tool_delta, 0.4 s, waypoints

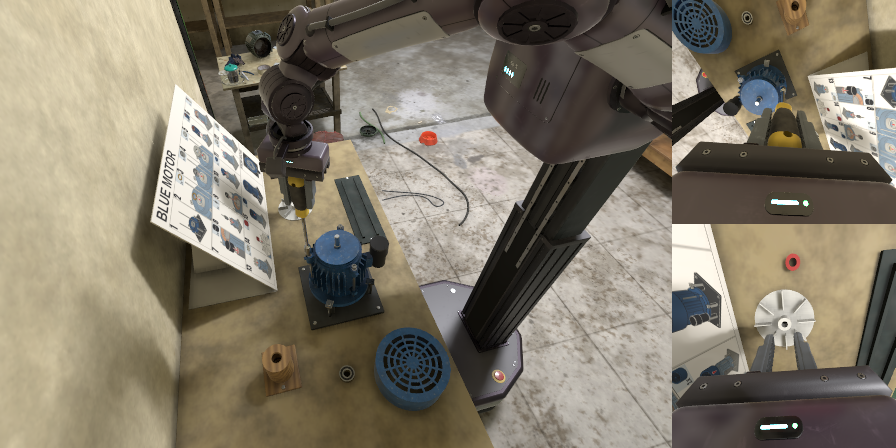R -158 737 794, 0 100 0, 97 0 23, 26. L -82 461 469, -2 100 -1, -97 -1 25, 33. Base. Camera 821, -2 75 66, 100 3 0

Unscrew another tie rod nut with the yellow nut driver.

R500500500500500500500 L498495501501501389467 B500500500
